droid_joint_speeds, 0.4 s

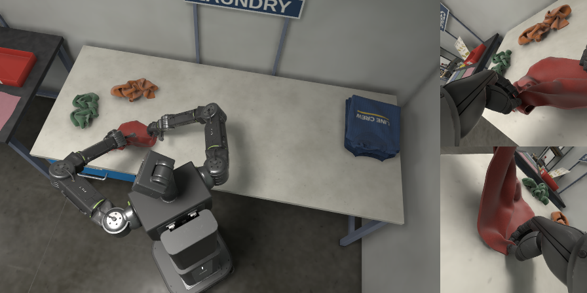R joints 78 32 -117 81 62 -21 31, 573 -104 813, 0 1 -100, 77 64 1, 0, tips 14 37 102, 17 50 105, 4 49 104, -11 46 102, -23 48 92. L joints 91 27 -113 98 47 -65 94, 568 78 928, 0 0 -100, -99 -10 0, 1, tips 14 -35 103, 18 -49 105, 4 -48 105, -10 -42 101, -23 -45 92. Torso joints 763. Base. Camera -373 64 2467, 38 -24 -89, -50 -86 2

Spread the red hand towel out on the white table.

[0.05, 0.03, 0.01, 0.07, 0.01, -0.05, 0.01, 1.00, 0.001, 0.003, -0.002, 0.000, 0.000, 0.000, 0.000, 0.000, 0.000, 0.000, -0.003, 0.000, -0.001, -0.004, 0.000, 0.00, 0.01, 0.00, 0.02, 0.00, -0.01, 0.00, 1.00, 0.000, 0.000, 0.000, 0.000, 0.000, 0.000, 0.000, 0.000, 0.000, 0.000, 0.000, 0.000, 0.000, 0.000, 0.000, 0.000, 0.000, 0.000, 0.000]
